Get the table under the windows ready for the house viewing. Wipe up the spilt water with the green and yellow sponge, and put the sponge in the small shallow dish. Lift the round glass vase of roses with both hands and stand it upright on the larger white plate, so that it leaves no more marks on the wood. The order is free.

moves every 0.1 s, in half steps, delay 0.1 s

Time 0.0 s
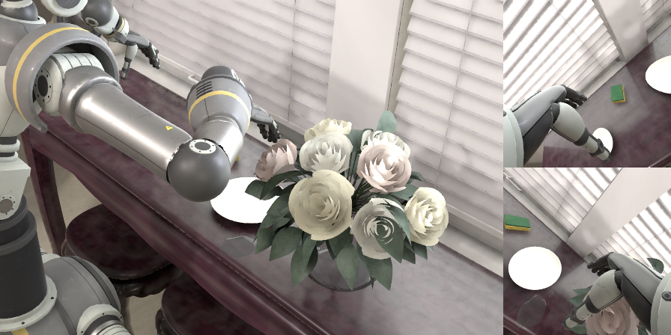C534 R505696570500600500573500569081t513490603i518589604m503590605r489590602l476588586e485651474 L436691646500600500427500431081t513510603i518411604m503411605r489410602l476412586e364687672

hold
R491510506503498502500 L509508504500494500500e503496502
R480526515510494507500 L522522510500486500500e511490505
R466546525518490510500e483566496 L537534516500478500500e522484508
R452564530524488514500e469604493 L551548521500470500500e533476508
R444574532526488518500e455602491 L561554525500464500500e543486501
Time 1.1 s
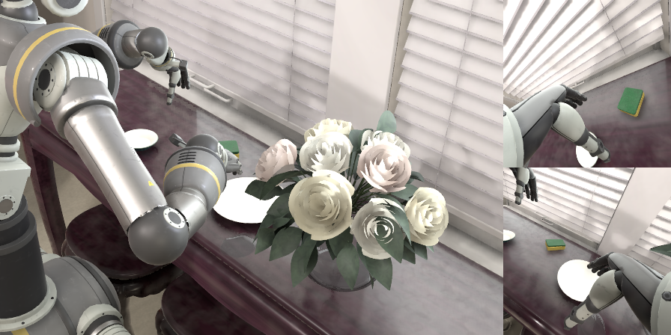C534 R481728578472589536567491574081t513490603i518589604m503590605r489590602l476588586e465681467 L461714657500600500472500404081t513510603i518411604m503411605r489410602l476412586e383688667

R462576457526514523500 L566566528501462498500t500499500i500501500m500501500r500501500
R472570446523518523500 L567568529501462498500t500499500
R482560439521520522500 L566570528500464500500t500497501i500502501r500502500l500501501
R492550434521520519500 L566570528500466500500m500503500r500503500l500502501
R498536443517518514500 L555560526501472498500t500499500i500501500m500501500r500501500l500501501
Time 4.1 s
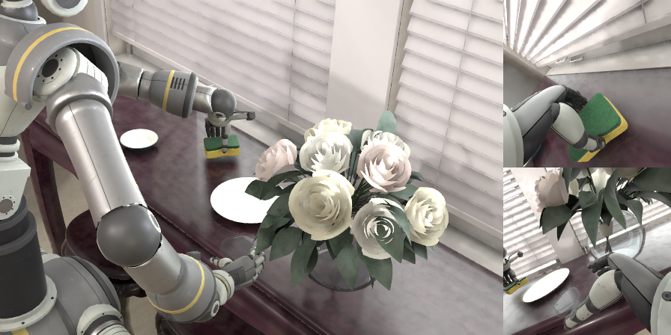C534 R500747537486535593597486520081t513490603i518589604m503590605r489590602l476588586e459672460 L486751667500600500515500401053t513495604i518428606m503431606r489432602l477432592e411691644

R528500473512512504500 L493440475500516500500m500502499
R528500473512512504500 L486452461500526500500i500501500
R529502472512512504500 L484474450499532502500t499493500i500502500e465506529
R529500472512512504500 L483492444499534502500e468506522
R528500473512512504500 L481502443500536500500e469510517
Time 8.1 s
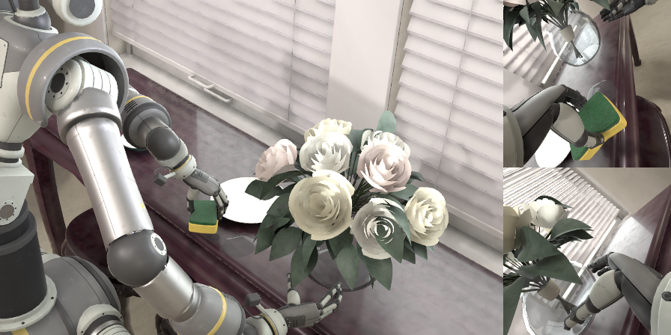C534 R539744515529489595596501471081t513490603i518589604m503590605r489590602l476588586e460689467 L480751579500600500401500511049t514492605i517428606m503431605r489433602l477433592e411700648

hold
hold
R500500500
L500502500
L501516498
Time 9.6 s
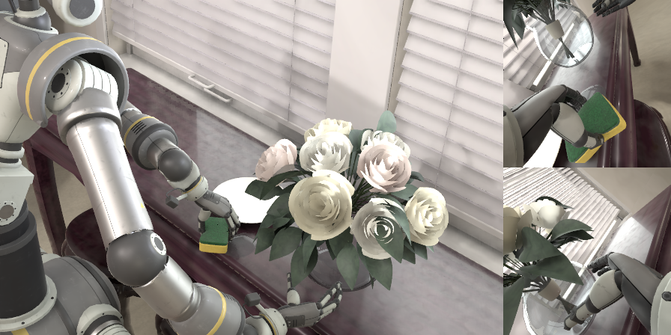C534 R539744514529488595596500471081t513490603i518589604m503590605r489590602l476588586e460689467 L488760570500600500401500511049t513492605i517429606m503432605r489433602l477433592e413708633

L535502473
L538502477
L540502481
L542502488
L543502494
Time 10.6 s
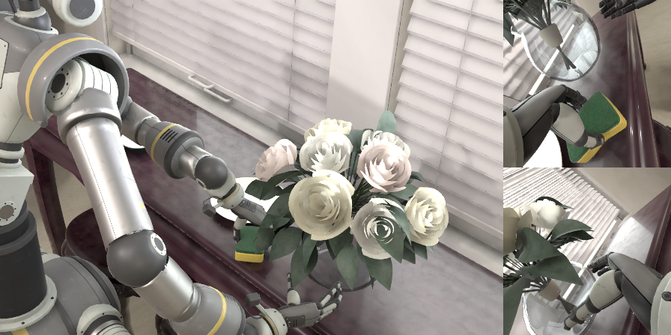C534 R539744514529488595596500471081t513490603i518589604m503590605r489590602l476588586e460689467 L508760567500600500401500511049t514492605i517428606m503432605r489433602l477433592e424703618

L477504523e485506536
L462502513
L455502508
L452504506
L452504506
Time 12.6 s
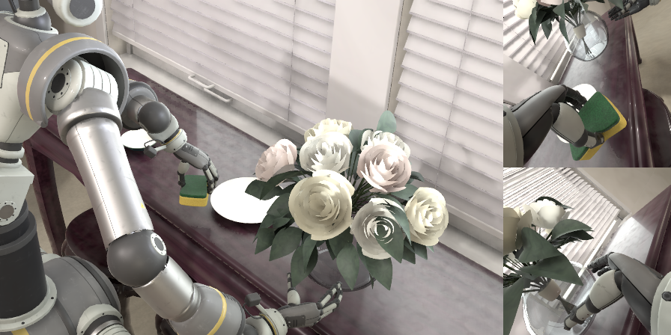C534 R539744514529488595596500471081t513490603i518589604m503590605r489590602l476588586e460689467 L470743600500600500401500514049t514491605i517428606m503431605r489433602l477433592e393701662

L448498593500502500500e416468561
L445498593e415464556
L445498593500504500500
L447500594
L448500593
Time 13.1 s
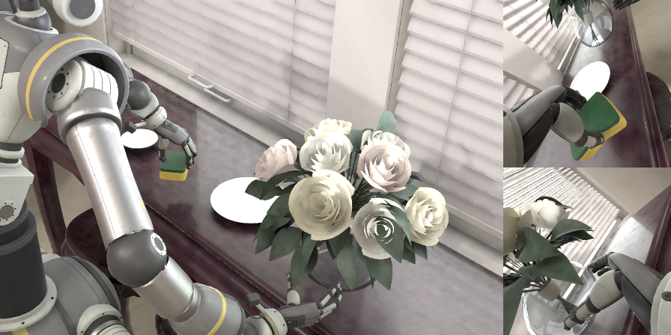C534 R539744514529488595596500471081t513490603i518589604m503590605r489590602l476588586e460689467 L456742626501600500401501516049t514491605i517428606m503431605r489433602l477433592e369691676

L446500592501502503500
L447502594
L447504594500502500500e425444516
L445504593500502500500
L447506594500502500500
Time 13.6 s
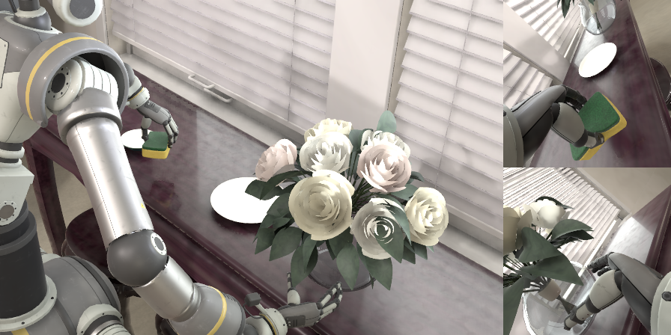C534 R539743514529488595596500471081t513490603i518589604m503590605r489590602l476588586e460689467 L441743651500600500402500518049t514491605i517428606m503431605r489433602l477433592e348677682

L448510593500502500500
L449510591500502500500
L451510585500502500500
L461510568
L474506548
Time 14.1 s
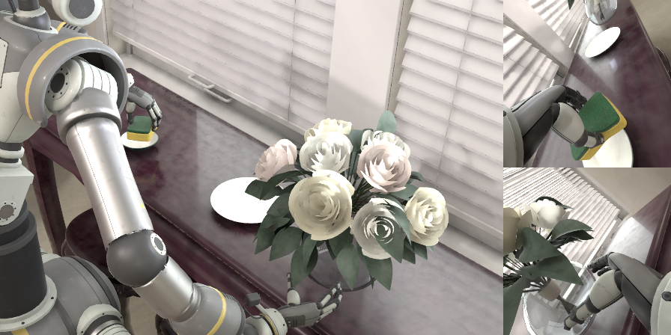C534 R539744514529488595596500471081t513490603i518589604m503590605r489590602l476588586e460689467 L428745674500600500402500520049t514491605i517428606m503431605r489433602l477433592e335669681

L486502527
hold
hold
hold
L498516499
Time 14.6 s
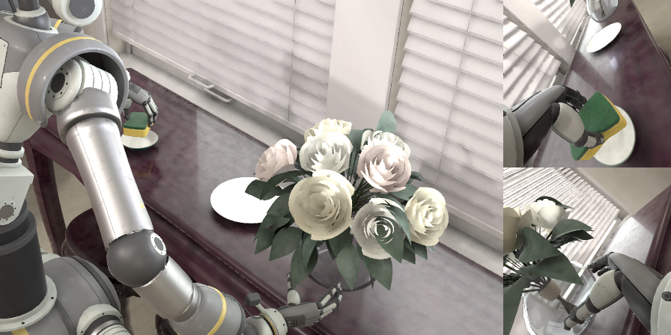C534 R539744514529488595596500471081t513490603i518589604m503590605r489590602l476588586e460689467 L427746678500600500402500520049t514491605i517428606m503431605r489433602l477433592e334668681

L498530499500502500500
L500534500
L500528500e512506504
L500524500
L500518500
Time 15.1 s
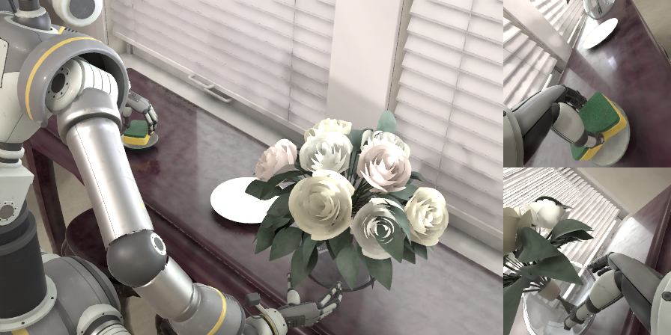C534 R539744514529488595596501471081t513490603i518589604m503590605r489590602l476588586e460689467 L427753678500600500402500520049t514491605i517428606m503431605r489433602l477433592e337671682

hold
hold
hold
L500502500
Lt499499500i500498500m500498500r500497500l500496500
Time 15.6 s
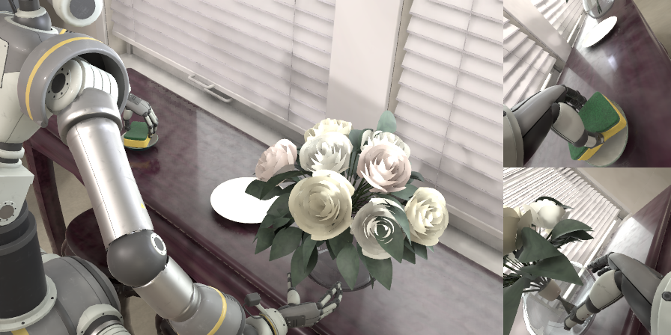C534 R539744514529488595596500471081t513490603i518589604m503590605r489590602l476588586e460689467 L426754678500600500402500520049t514491605i517428606m503431605r489433602l477433592e337671681

Lt499508500i500492500m500490500r500489500l500491499
Lt499513500i500489500m500485500r500484500l500485496
Lt499512500i500491500m501487500r500486499l500489497
Lr500492499
L502498501m500498500l500498499
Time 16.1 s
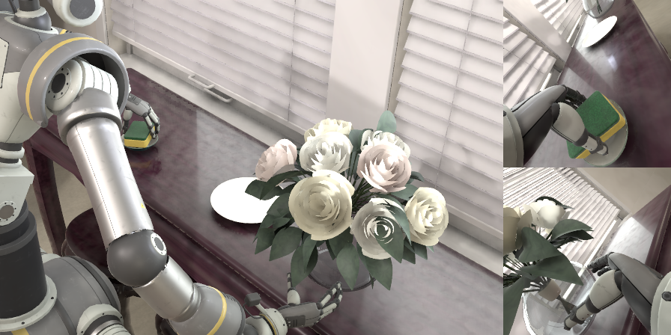C534 R539744514529488595596500471081t513490603i518589604m503590605r489590602l476588586e460689467 L426755678500600500402500520078t512506605i517416606m504415605r489415602l477417589e337671681

L502486501l500498499
L500472500
L498462499t500499500
L500458500
L500464500
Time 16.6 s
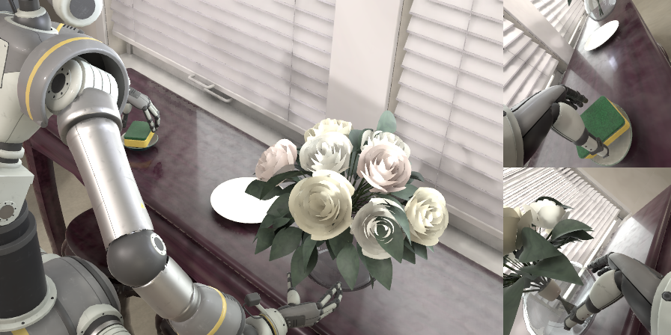C534 R539744514529488595596500471081t513490603i518589604m503590605r489590602l476588586e460689467 L426747678500600500402500520077t512505605i517416606m503415605r489415602l477416588e335668681

L500474500
L500486500
L500494500
hold
hold
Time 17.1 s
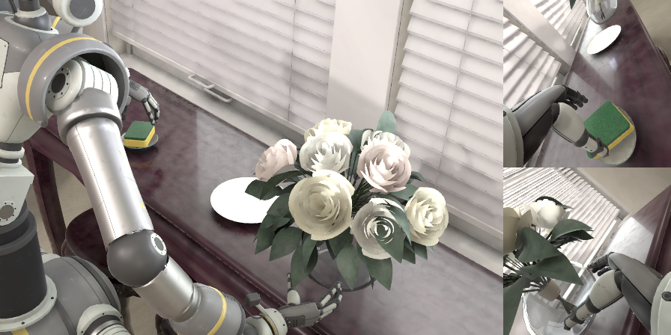C534 R539744514529488595596500471081t513490603i518589604m503590605r489590602l476588586e460689467 L426743678500600500402500520077t512505604i517416606m503415605r489415602l477416588e333667681

hold
Lt509494502i502493497m500497500
Lt533474499i505480490m500484498r499493499l498498499
Lt546448485i508471483m501469491r497481494l493492495
Lt536434471i509469476m502462482r494469484l488486489
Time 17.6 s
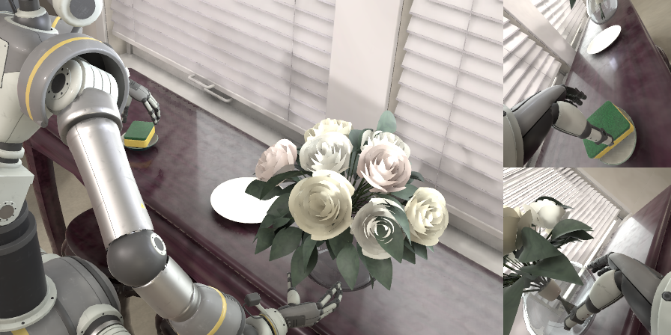C534 R539744514529488595596500471081t513490603i518589604m503590605r489590602l476588586e460689467 L426743678500600500402500520072t544483604i522397597m503399603r488407600l475414587e333667681

Lt515448471m502470479r493473483l485483484
Lt500469481i504491489r495480483l488488487
Lt496485491m500494493r497491490
Lt498492494i501499498l497497495
Lt497497498
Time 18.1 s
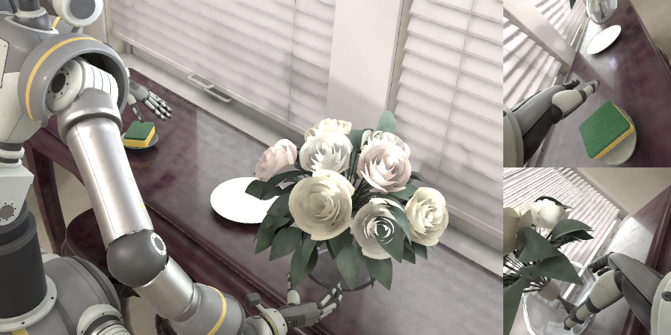C534 R539744514529488595596500471081t513490603i518589604m503590605r489590602l476588586e460689467 L426743678500600500402500520041t560428573i529380581m505369584r481376579l459398571e333667681

Rt509508502i501506497m500503500r500501500 Lt498499499
Rt534529500i504516492m500515497r499507498l499502499
Rt547556486i509528481m501529489r496519491l494507495
Rt536570470i509527478m501535480r493524486l490510492
Rt514555471i507517484m501525482r493523483l486513487
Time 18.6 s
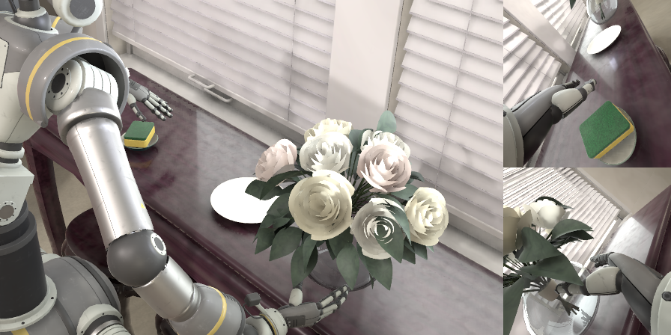C534 R539744514529488595596500471064t560539593i525614589m504618595r486608594l471593582e460689467 L426743678500600500402500520040t557427572i529380581m505369583r481376579l459398571e333667681

Rt499532481i503508491m501513488r495516484l489508490
Rt498513491i502505494m501505494r498509490l492505493
Rt497507496l496503494
Rt496503499 L502500497i500499498m500501500r500501501l500499499
R503500502t497502499l499502497 L512498486493496500500t500499500
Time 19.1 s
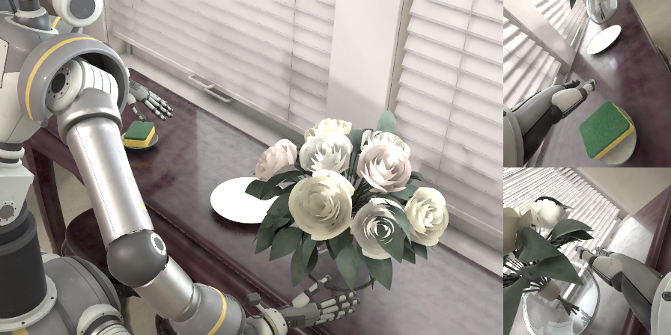C534 R539744514529488595596500471041t559573573i529622579m505631584r481624579l459602571e460689467 L426743678500600500402500520040t558427572i529380581m505369583r481376579l459397571e334667681

R505500503t499501500 L524494473486492500500t499499500i500499499m500501501r500502503
R507500505i499500500m500500499r500499501 L536492459477488501500t497498499i499500500m500501501r501505506l500501501
R509500504t498502499i500499501m500499500r500499502l500501499 L546490447471486499500t496497499i500501501m500501501r501506506l500502502
R509500504t499501499i500498502m500499501r500498502l500499500 L553488442470486498500t496497499i499504504m500503503r501507507l501503503e539514507
R508500506r500498503 L552488439468486500500t496497499i499506506m500503503r501508508l501504505e541514507
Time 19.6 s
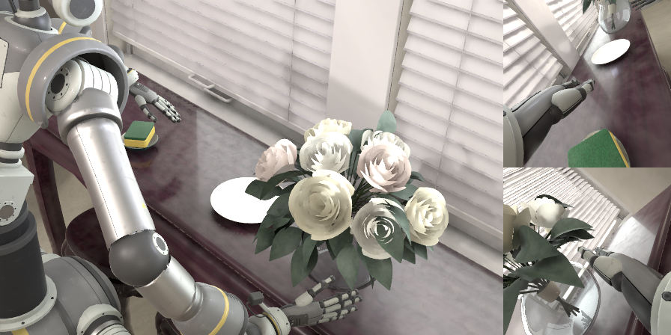C534 R541744515529488595596500471036t556575572i528620582m505628587r481623581l459603571e461690468 L437741665501598478400503509033t554424572i528382583m505375590r482383586l459399572e341670683

R510500507t498501499i500499501m500499501r500497503l500498502 L552488439467484499500i499506506m500502502r501509508l501505505e541518504
R513500506t497502499m500500499l501496505 L553488437467484499500t497498499i499506505r501506505l501504504
R513500506t496503499i500501498r500499501l501496505 L554490435468484500500i499506505m500500499r501505503
R514500507t503498501i500503496m500504495r500501499l500501500 L556492434470484498500m500499498r500504502l501503503
R515500510i500504495m500505494r500499501l500499500 L554494433468484497500t507505502i501498499m500500499r499495496l500501501
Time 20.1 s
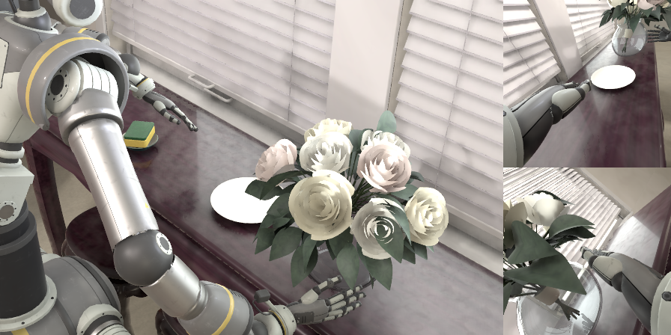C534 R544744517529488595596501471032t554577571i528617585m505625590r481620584l460599575e462691470 L451738646507587451400504493023t550421570i527391592m505380595r483393595l461404578e353677683

R515500510i500503496m500504496r500499501l500501499 L557494432467484499500i501498498m500494494r499495496e547530491
R518500510i500501499m500501499 L559494429467484499500m500497497l500501500e551532489
R518502510r500499501l500501500 L560496427470484498500i500502501r500501500l500502501e550538484
R518502510m500498502l500499501 L560500424468484500500m500503502r500501501
R518500510i500499500r500498502 L562498424467484499500m500494494r500502502l500501501
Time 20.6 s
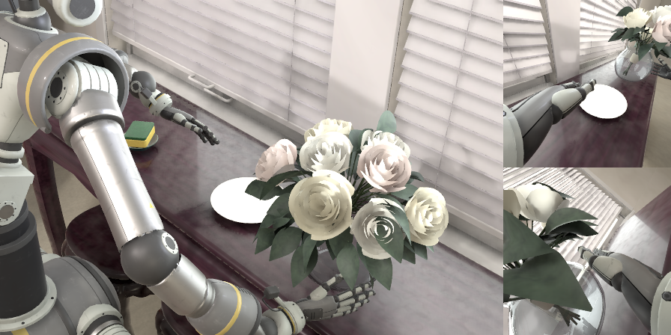C534 R548744520529488595596500471036t558574572i528618584m505628588r481618585l460600575e465693473 L468736626516568428403500478028t557426572i527390591m505381596r482389592l461407580e367687679

R518500510m500498502 L563500422468484497500t499499500i499503503m500496496r501505504l501503502
R516500511m500497503r500498502l500499501 L563502422470484498500t497498499i499505504m500498497r501506504l501504503
R516500509m500497503 L562504421471484499500t496497499i499507504m500504503r501507505l502505504
R514500507i500501498m500497503r500498502l500498502 L563504420471484499500i499506503r501508504l502506504
R512500508 L563506420471484499500t496498499i499504502m500498498r501505503l501503502
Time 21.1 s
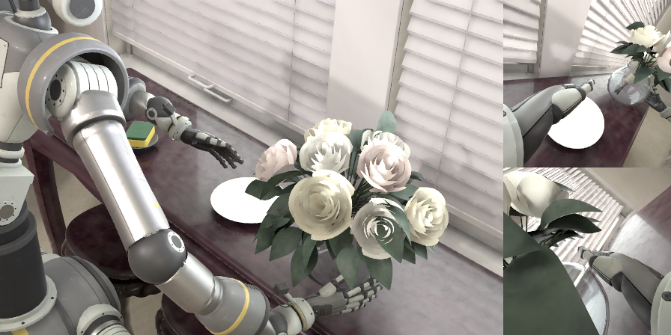C534 R553744523529488595596500471033t558574572i528615588m505624592r481616588l460598576e467695475 L485735604528544415407492465021t554423572i526397596m505383598r483398598l463412584e379706663

R512500508m500498502r500498502l501499501 L565506421471486499500t504503501i501495497m500500499r499493496l499496497
R511500505i500502498 L563508420472486498500m500500499
R511500505m500498501l500499501 L563508420474486499500m500500499
R508500506 L563510420473486501500m500498498
R507500505i500501498r501499500l500499501 L565508421474486499500
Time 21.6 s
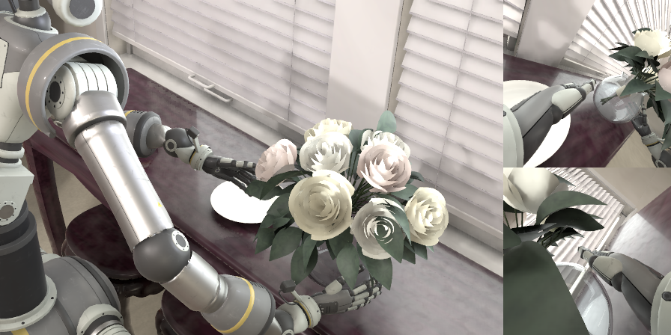C534 R556744524529488595596500471031t558574572i527615588m505620594r482614590l460596578e469696477 L503737581539521410412481457024t558426573i527393593m505386600r483391594l462409581e391720637

R506500502 L561510423476486500500e550512410
R506500502m500500501r500499500 L555508428478488500500m500497497e551498426
R505500503 L543506445481490499500m500497497e540494442
R502500504i501502498 L528504463488492499500m500497497e527494458
Rm500499500 L513502482494496501500m500497497e513498477
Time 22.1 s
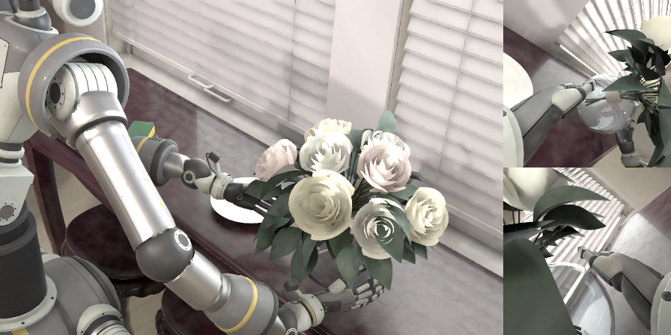C534 R557744525529488595596501471031t558574572i527614589m505621595r482613590l461595578e469696478 L516738564548504412416473453024t558426573i527393593m505386600r483391594l462409581e403720619

L505500493m500497497
L500502500500500500500m500497497
Lm500497497
Rl500501499 Lm500497497
R503500502m500499501r500500501 L504500498m500497497
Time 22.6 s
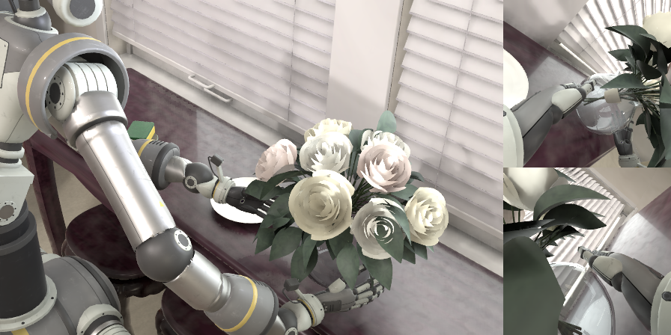C534 R557744525529488595596500471031t558574572i528615588m505620594r482613590l461596578e469696478 L517738564548503413416473453024t558426573i527393593m505386600r483391594l462409581e403720618

R509500516 L518500491m500497497
R513500531i500504495m500498502r501498502 L536500483m500497497
R514500536i500504496m500498502 L538500480m500497497
R512500535t498501500i500501498m500496503r501496503l500498501 L530500477m500497497
R507500529i500498502m500493505r501493505l501496503 L519500476m500497497
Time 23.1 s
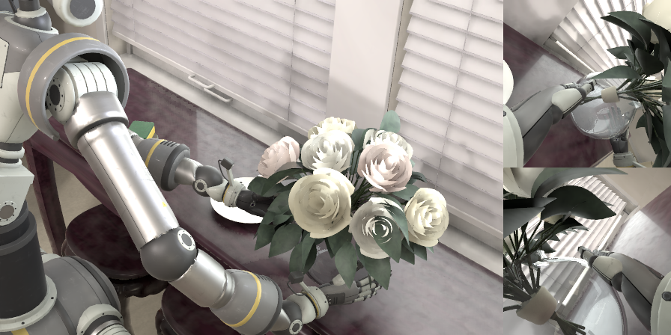C534 R560744532529488595596500471031t557574572i528617585m505617597r483611592l461596578e471698482 L524738559548503412416473453024t558426573i527393593m505386600r483391594l462409581e412714614

R501500523t497502499i500496503m500491505r501492505l501495504 L509498480m500498498
R496500519t497502500i499493506m500489506r501490505l502493505 L504498476m500499498
R494502523t497501501i499493506m500489506r501490505l502493505 L505498475m499500498
R495502521t497500501i499490507m500487506r501488506l502493504 L503498478
Rt498499501i499491506m500486506r502487506 L501496481m497506502
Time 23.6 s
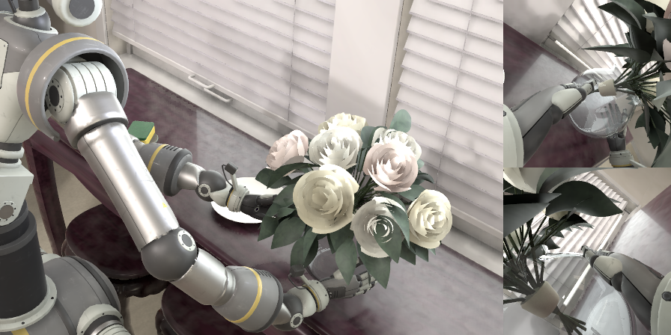C534 R561743535530488595595500470018t553578570i527608593m505610602r483605596l462590583e471699483 L526739557551505414418473450030t558426573i527391592m507376590r483391594l462409581e412715608

Rt498500501i499491505 Lm496510506
Rt498500501i499492504m500489505r501490505l502494503 L500494486m496512508
R491494516i499494503m499491504r501491504l502495503 L500486486i498502502m495511508
R491484516i499496502m499493504r501493504l501496502 L500476483m495511509
R494472515i499497501m500494503r501494503l501497502 L498462482i499502502m496513510
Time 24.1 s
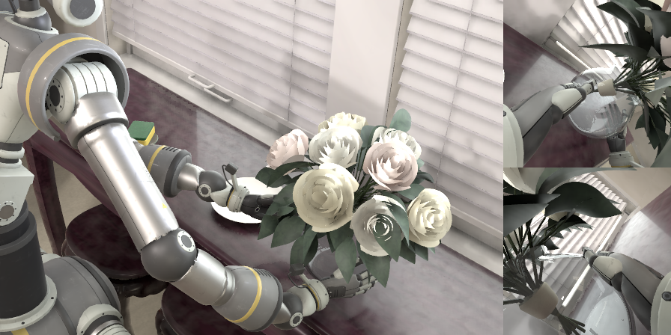C534 R561743535531489594595500469014t551579570i526602596m504608602r483603597l462588583e470699482 L526738557552505415418473449030t558426573i525390591m504377589r482391594l462409581e411716607

R494462513t499500500i500498501m500495503r501495503l502497502 L499448480i501503502m498514512
R494454513i500499500m501495502r502495503 L499436480i502504503m501516513r501501500e511488522
R493454510m501496502 L499434480i503504503m503519514e513486526
R493460510m502495502 L500446483i503504502m505522516e516486526
R495468511501496498500i500498501 L501456481m507523516e516486523
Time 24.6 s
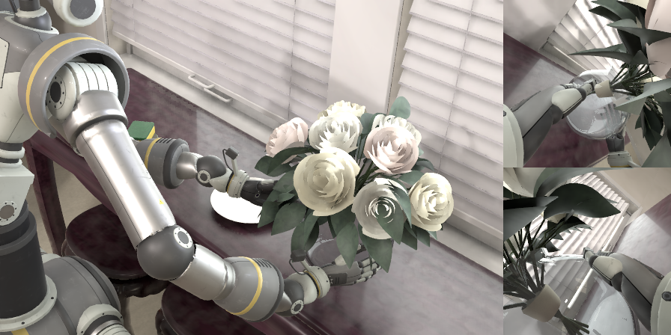C534 R561734536530489595595501470014t549579570i525602596m504609602r482605596l461590582e470692476 L526727557552506415419471449029t558426573i526392593m495378592r482392594l462409581e409717607

R495480511 L501468481i503503501m509524516e517486521
Rm501495503 Li502501500m511525516e516486519
Ri500499501 L499482480i501500500m513526516
Li499498499m514527515
R494492513i500498501 L500482478i499497499m514528515
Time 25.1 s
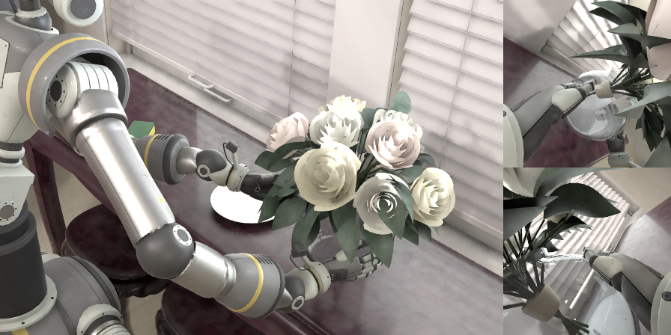C534 R561732535530489595595502470014t549580569i526603596m504609602r482605596l461590582e470691475 L526725557552506415419471449027t558426573i528394594m496380595r483392594l462409581e409717607

Ri500497502m501494503r503493504 Li499498499m514529515
Rm501493503r502493504 Lm513529514
R490492518 L496480481m513530514
R480492530499496497500i500496502r502493504 L485480490496510492500m512531514e504494537
R466492545499494497500 L472480502496508492500m512531513e491500552
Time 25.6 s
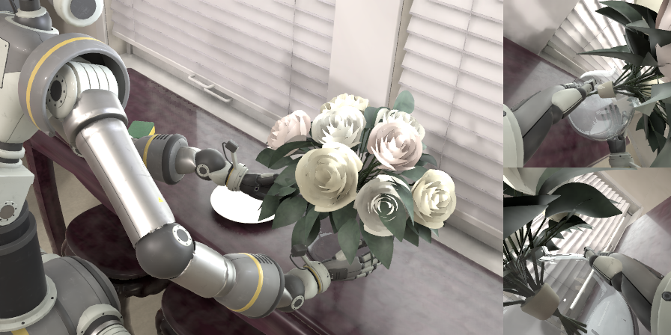C534 R560732537530489595595502470013t549580568i526603596m504609602r482604597l461589583e469691475 L524725559553506415420470448027t558426573i527392593m503382596r483392594l462409581e407718608

R455490561501492496500i500497502 L460478516497508491500m511531513e480506564
R448490571501492496500r502494503 L452478523497508491500e473506574
R441490578499492497500m501494503l502497502 L446480528497508491500m508530513e467504582
R436490582499490497500i500497501 L443480533496508492500m506531513e461500580
R435490584498490496500 L441482537497508493500e457500572
